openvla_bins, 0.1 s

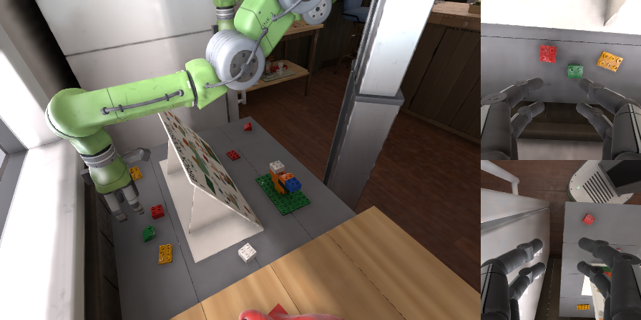R -41 -365 888, 5 75 66, 52 55 -66, 46, tips 18 -31 147, 18 31 147, -18 31 147, -18 -30 146. L -272 108 580, 6 74 67, 48 56 -67, 45, tips 19 30 147, 18 -31 147, -18 -31 146, -18 31 147. Base. Camera 559, -5 -75 -66

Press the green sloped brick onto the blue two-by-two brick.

128 128 128 128 128 128 93 128 128 128 128 128 128 128 128 128 128 128 128 129 137 129 128 128 128 91 128 128 128 128 128 128 128 128 128 128 128 128 128 128 128
